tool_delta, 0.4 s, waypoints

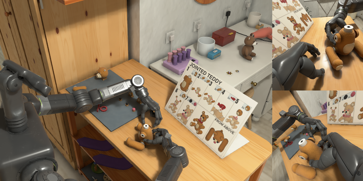R 56 986 938, -81 40 43, 46 -3 89, 32, tips 19 13 124, 15 74 125, 6 45 62, -10 43 56, -22 42 51. L 62 1010 1053, -13 87 -48, -91 8 40, 47, tips 15 -16 124, 24 -78 125, 6 -78 125, -10 -40 66, -21 -39 59. Base. Camera 1028, 0 61 80, 100 1 0

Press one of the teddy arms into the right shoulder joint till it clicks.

R499500500500500500484t501527496i504472492m500500501r500500500l500500500 L499500483500500500499t500500500i500500500m500500499r500500500l500500500
